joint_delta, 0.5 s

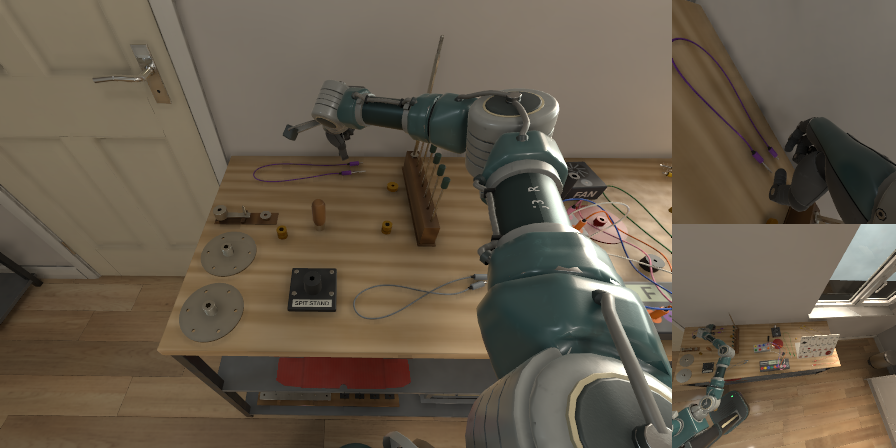R joints 90 48 -104 68 54 -59 45, 694 -398 107, -8 -31 -95, 96 -27 0, 16, tips 17 25 106, 17 68 108, 6 44 74, -10 40 66, -21 39 60. Torso joints 636. Base. Camera 121 -44 594, 56 -33 -76, -51 -86 0

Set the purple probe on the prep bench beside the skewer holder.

R424457496371514566557501t500500501i500500500m500500500r500500501l500500500 T502 B500500500
